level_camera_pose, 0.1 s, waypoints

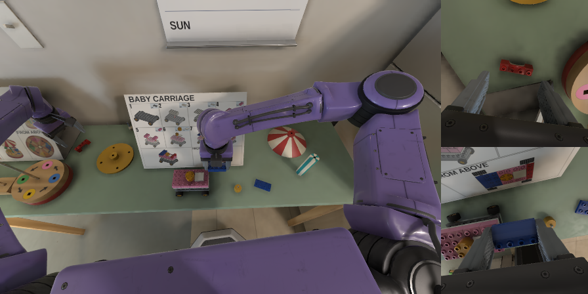R -12 501 256, 0 100 0, 100 0 1, 63. L -629 540 412, -11 99 5, -42 0 -91, 76. Base. Camera 617, 0 83 55, 100 0 0
R497625314500600500600500501063 L343635353489599505458500409076 B500500500

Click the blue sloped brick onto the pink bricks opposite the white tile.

R492624313500600500597500522052
